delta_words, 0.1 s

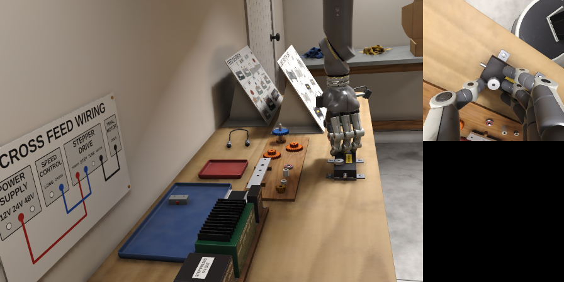R 324 463 1230, 0 100 0, 19 0 -98, 32, tips 0 -29 176, 30 27 178, 0 26 178, -30 26 178. Base. Camera 520, -4 32 95, 99 11 0

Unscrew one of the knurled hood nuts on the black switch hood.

R right 0 cw 11 open 1t500500500i500500500m500500500r500500500 B500500500
